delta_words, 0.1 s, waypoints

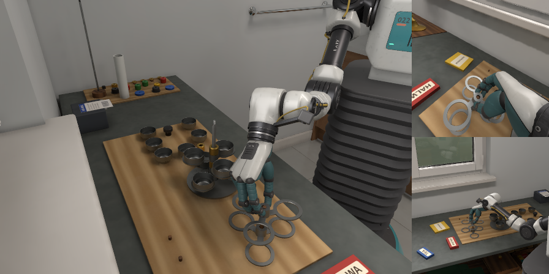R 122 447 448, 26 92 -28, -73 0 -68, 16, tips 14 31 124, 24 63 125, 6 62 124, -10 40 60, -21 40 55. Base. Camera 1320, 0 52 85, 100 0 0

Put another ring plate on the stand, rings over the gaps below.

R left 4 up 69 away 33 tipaway 0 close 14t503519494i498490497m500493497r500501496l500501498 B501500500
